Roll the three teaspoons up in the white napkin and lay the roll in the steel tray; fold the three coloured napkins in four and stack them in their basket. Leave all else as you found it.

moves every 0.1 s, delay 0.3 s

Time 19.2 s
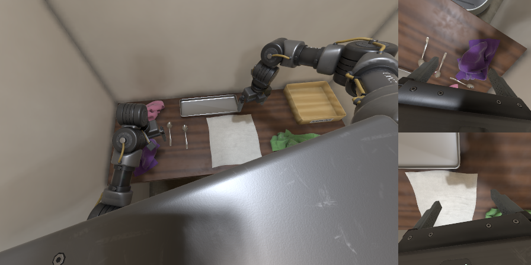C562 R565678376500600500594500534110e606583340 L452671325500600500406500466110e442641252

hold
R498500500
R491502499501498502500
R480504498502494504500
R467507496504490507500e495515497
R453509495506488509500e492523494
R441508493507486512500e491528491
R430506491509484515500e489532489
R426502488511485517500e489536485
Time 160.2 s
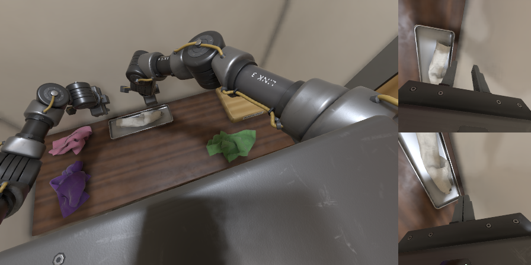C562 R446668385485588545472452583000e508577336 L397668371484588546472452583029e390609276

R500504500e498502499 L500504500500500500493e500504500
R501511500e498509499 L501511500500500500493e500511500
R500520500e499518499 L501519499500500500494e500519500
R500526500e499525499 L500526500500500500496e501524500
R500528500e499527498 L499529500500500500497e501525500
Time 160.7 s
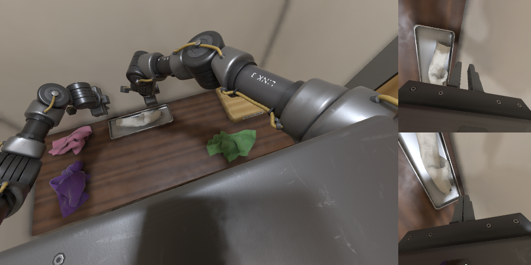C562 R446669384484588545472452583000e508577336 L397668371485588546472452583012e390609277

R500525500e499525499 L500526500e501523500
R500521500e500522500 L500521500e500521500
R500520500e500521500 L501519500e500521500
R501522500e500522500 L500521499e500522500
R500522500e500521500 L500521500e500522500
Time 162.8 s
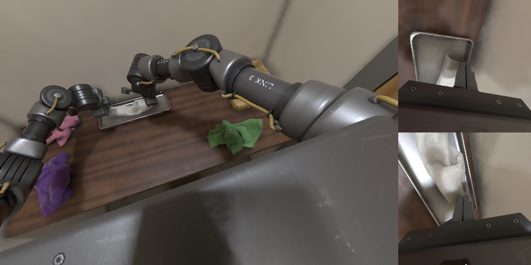C562 R446672385485588545472452583000e507580334 L396672371485588545472452583000e391610276

R500509501 L500509500
R500504501 L499505500
R500502500
hold
hold
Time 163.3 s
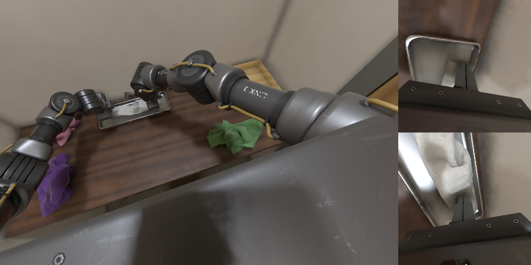C562 R446678385484588545471452583000e505585330 L396678372484588545471452583000e393611276

hold
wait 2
R500501501 L500501500
hold
R500501500
R500501500
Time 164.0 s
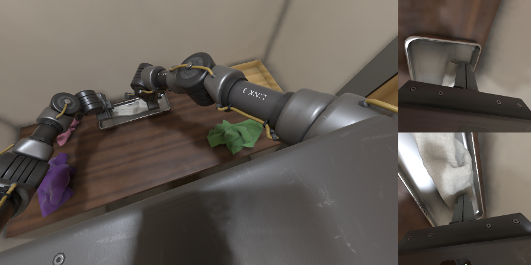C562 R446679386484588545471452583000e504586330 L396679372484588545471452583000e392611276

hold
hold
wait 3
R501501500 L500501498
R502501499 L500501497
R503501499 L500501496
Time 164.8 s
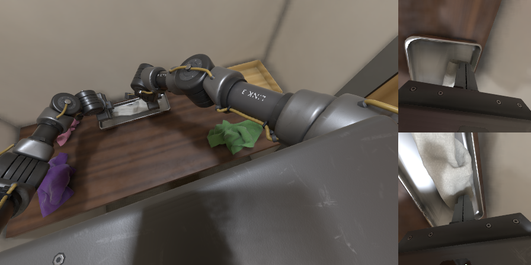C562 R446679386484588545471452583000e504586329 L396679372484588545471452583000e393611276

L499501496
R503501500 L499502496
R503502499 L500502496499500500500
R503502499 L500502496
R503502499 L500503496
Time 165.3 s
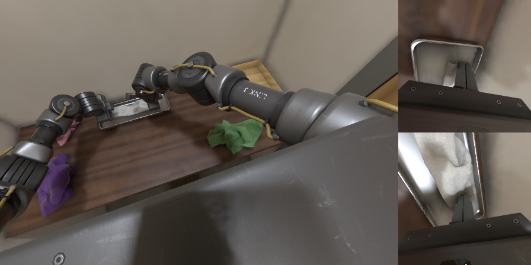C562 R447679385484588545471452583000e505586331 L396679370484588546471452583000e391612275

R503502500500501499500 L499503496
R503502500 L499503495
R503502499 L499503495
R503502499500500500500 L499503496
hold
